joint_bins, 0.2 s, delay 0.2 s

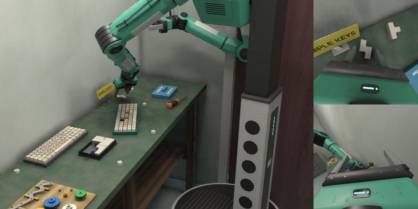R joints -5 4 -7 117 76 -55 120, 511 -44 378, 50 86 -2, 86 -51 -4, 110. L joints 52 24 -105 78 16 -37 -107, 595 69 42, 51 -25 -82, -42 -91 1, 57. Torso joints 902. Camera -617 1539 801, 51 -76 -40, -83 -55 -1

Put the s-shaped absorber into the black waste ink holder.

128 128 128 128 128 128 128 255 127 126 128 123 129 131 127 133 128
